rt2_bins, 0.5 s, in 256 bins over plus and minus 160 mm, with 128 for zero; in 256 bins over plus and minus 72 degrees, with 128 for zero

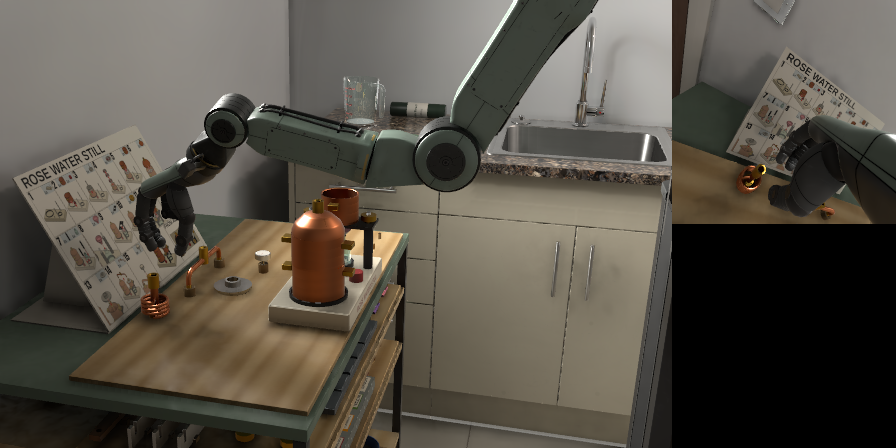R 741 20 1002, 4 -1 -100, 96 -27 4, 33, tips 20 30 149, 30 82 150, 8 82 149, -13 48 80. Base. Camera 137 1228 1504, 23 -91 -33, -97 -25 1

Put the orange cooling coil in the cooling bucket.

0 144 141 112 128 127 129 181 128 128 128 128 128 128 128 128 128 128 128 128 128 128 128
